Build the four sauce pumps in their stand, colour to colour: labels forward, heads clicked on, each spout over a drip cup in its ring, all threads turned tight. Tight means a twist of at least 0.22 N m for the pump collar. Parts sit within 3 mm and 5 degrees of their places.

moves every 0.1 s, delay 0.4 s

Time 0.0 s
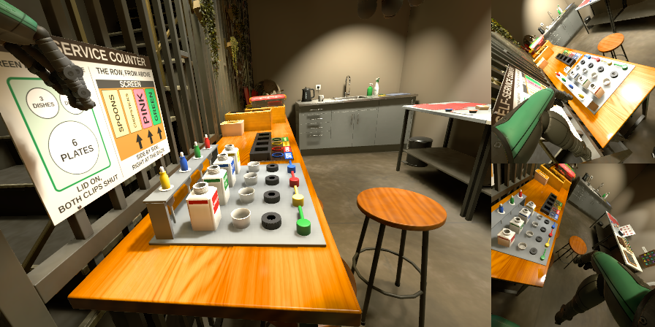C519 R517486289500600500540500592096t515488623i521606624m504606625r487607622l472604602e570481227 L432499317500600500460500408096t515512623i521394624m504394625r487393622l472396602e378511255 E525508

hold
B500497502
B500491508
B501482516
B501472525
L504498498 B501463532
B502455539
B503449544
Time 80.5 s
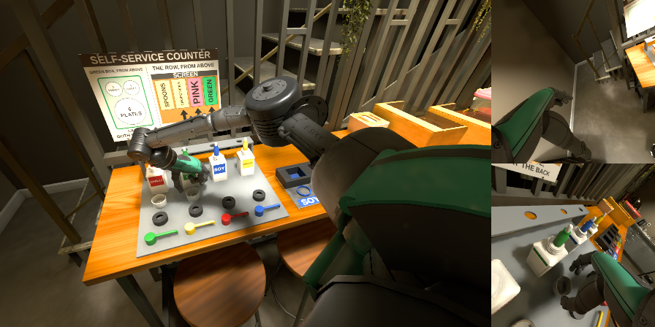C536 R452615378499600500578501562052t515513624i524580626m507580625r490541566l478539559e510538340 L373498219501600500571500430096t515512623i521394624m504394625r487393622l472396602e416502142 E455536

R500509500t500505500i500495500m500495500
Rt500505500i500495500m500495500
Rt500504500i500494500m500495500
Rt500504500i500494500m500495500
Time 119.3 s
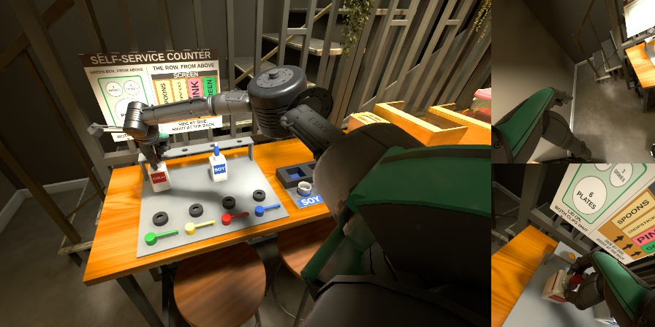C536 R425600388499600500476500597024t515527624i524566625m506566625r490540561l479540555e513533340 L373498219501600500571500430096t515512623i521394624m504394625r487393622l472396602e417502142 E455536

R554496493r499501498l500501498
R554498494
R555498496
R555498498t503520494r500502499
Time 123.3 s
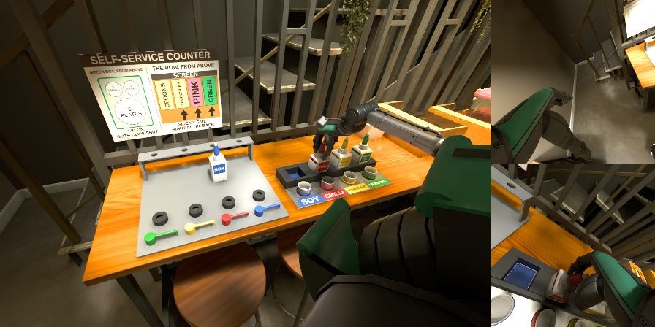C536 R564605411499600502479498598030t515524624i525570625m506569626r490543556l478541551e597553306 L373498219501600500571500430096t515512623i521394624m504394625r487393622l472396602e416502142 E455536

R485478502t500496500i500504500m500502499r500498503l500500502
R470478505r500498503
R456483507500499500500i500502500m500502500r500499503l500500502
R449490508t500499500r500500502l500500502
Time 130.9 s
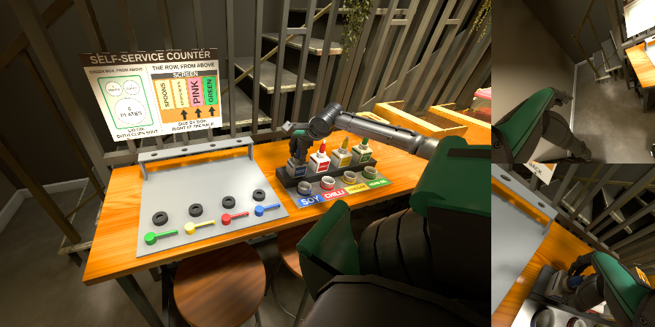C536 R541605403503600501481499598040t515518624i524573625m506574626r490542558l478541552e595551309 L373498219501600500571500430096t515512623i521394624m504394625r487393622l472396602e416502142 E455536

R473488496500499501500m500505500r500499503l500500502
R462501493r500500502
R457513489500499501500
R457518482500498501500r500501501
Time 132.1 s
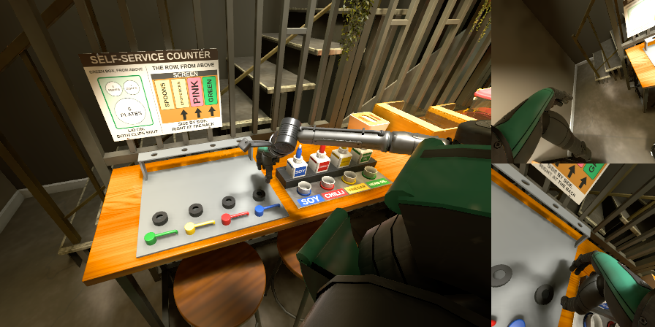C536 R509612383500600501478499598052t515513624i523580625m507580625r490540566l478539559e589545319 L373498219500600500571500430096t515512623i521394624m504394625r487393622l472396602e416502142 E455536

R500501500
hold
hold
hold
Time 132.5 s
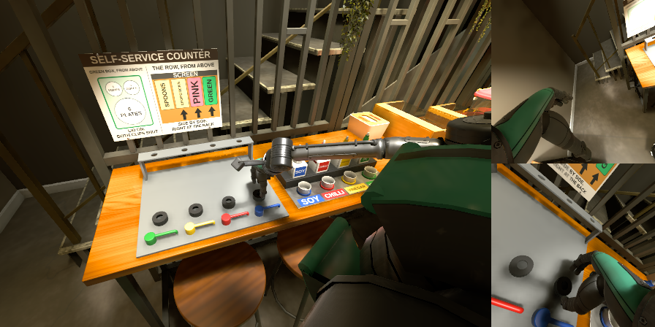C536 R507618379500600501477499597052t515513624i523580625m507580625r490540566l478539559e588543320 L373498219501600500571500430096t515512623i521394624m504394625r487393622l472396602e416502142 E455536

R500506500499499500500
R500511500
R501513500
R500512500t500503500i500497500m500497500
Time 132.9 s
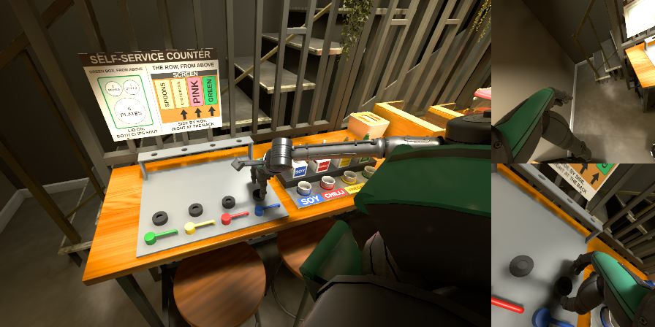C536 R507618379499600501477499597052t515513624i523580625m507580625r490540566l478539559e587543320 L373498219500600500571500430096t515512623i521394624m504394625r487393622l472396602e416502142 E455536

R500511500t500505500i500495500m500495500
R500508500t500505500m500495500
R500504500t500504500i500495500m500495500
Rt500504500i500496500m500495500
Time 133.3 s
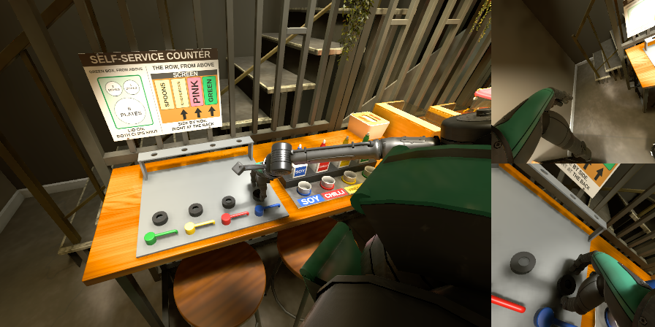C536 R507622379499600500476500597052t515513624i523580625m507580625r490540566l478539559e587543321 L373498219501600500571500430096t515512623i521394624m504394625r487393622l472396602e417502142 E455536

Rt500504500i500496500m500495500
Rt500504500i500496500m500495500
Rt500499500i500496500m500500499
Rt500503499i501500500m500498499
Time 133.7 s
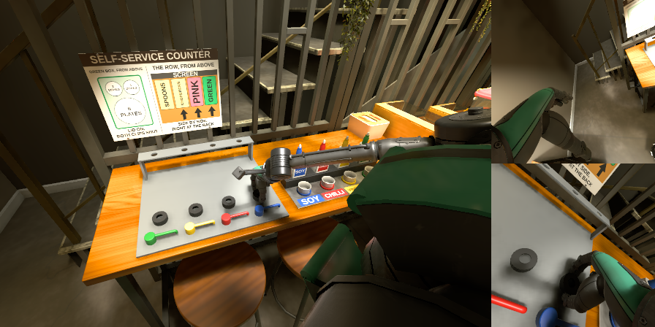C536 R507625379499600500476500597040t515519624i523574625m506574625r490540566l478539559e585543322 L373498219501600500571500430096t515512623i521394624m504394625r487393622l472396602e417502142 E455536

Rt500509499i500499500m500496499r500500499l500500499
R500496500t501515497i499496499m500493498r500500497l501500497
R500490500t501516497i499494499m499492498
R501480500i499493498m499491497r500500497
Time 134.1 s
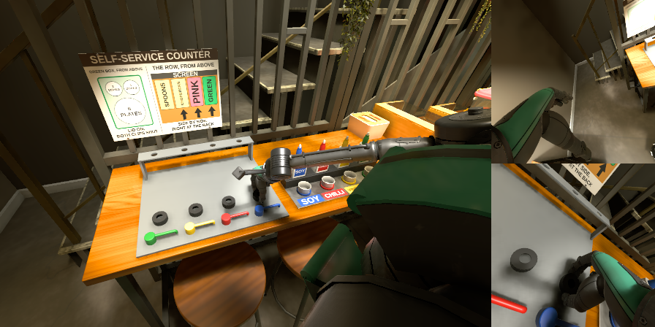C536 R507625379499600500476500597038t515518625i524571625m506572625r490540566l478539559e585543323 L373498219501600500571500430096t515512623i521394624m504394625r487393622l472396602e417502142 E455536

R503470501500501500500r500500497l500500498
R507459504500503500500l500500498
R512453505500503500500r500500497l500501498
R518453508500502500500
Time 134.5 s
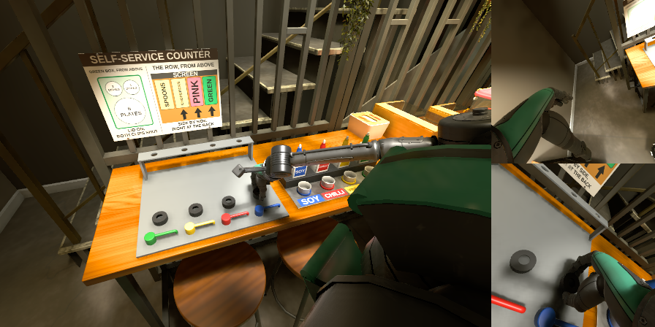C536 R507622379499600500476500597035t515521624i524571625m506571625r490540563l479540557e586543322 L373498219501600500571500430096t515512623i521394624m504394625r487393622l472396602e417502142 E455536

R525456512500503500500m500492498r500501497l500501498e512506483
R532462515e511507483
R537467517499503500500e510506484
R542475519499503499500r499501498l500501498e508506486
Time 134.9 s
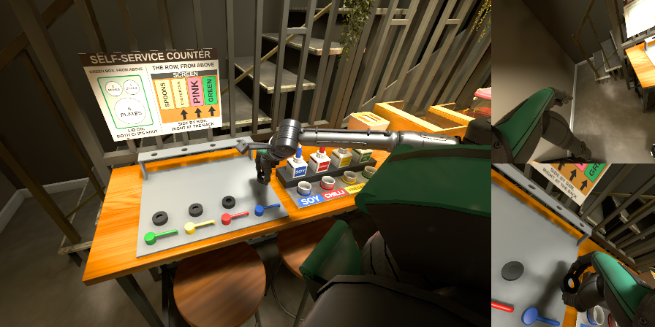C536 R511605381499600500480500598035t515521624i523571625m506571625r490540560l479540554e591543316 L373498219501600500571500430096t515512623i521394624m504394625r487393622l472396602e417502142 E455536

R545481520500503499500
R546486521500503500500
R547490522501503500500r500502499
R548494522501503499500e503504493
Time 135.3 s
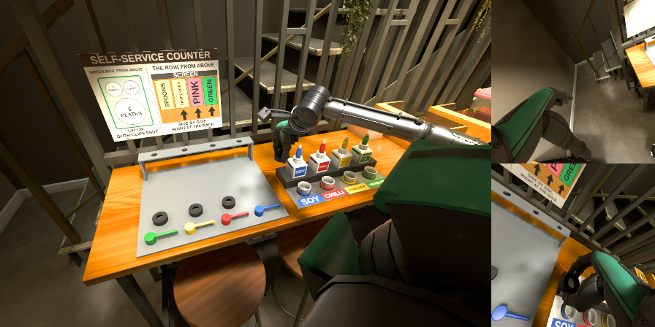C536 R528588388499600500484500599035t515521624i523571625m506571625r490541557l478541552e596546308 L373498219501600500571500430096t515512623i521394624m504394625r487393622l472396602e416502142 E455536

R548497522500503499500e502504495
R547499522500502500500e500501500
R548499522500502500500e499501502
R549500522501503499500
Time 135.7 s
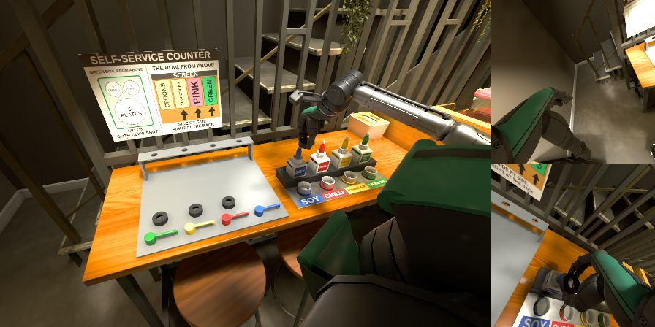C536 R546584397499600500488500599035t515521624i523571625m506571625r490543556l478542551e598547304 L373498219501600500571500430096t515512623i521394624m504394625r487393622l472396602e416502142 E455536

R548499522501503499500
R547500522500503500500
R548500522500503500500
R548501522501503499500
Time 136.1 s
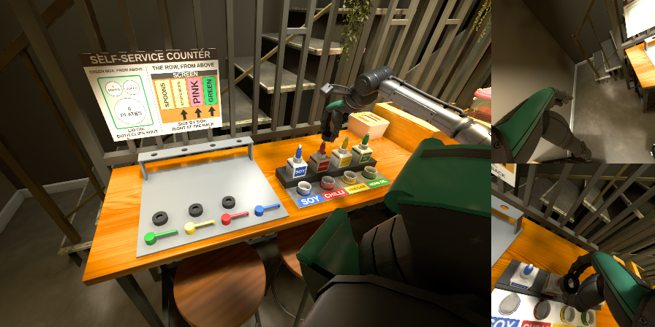C536 R569583407499600500492500600035t515521624i523571625m506571625r490543555l478542551e598548304 L373498219501600500571500430096t515512623i521394624m504394625r487393622l472396602e416502142 E455536

R547502522501503499500
R545503521501503499500
R541503519
R530504514500502500500
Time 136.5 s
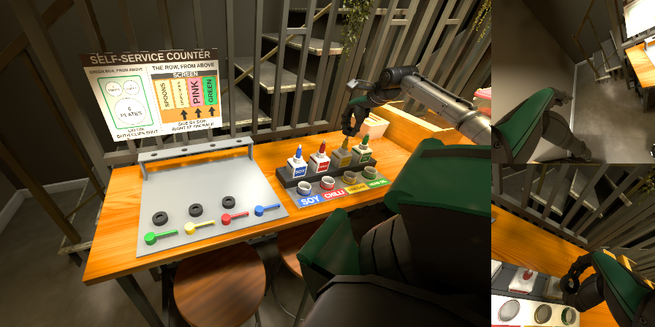C536 R590583417499600500496500600035t515521624i523571625m506571625r490543555l478542551e596545310 L373498219501600500571500430096t515512623i521394624m504394625r487393622l472396602e416502142 E455536

R518505509
R509503504
R503500501501500499500
R501500500
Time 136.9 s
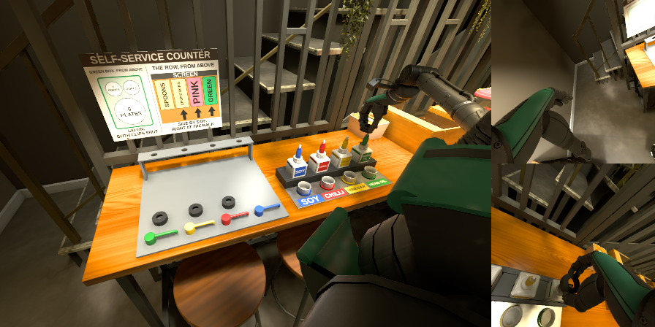C536 R606585424499600500499500600035t515521624i523571625m506571625r490543555l478542551e590542317 L373498219500600500571500430096t515512623i521394624m504394625r487393622l472396602e416502142 E455536

R500500500t499514497
R500501500
R499507501500500499500
R499514501501501499500
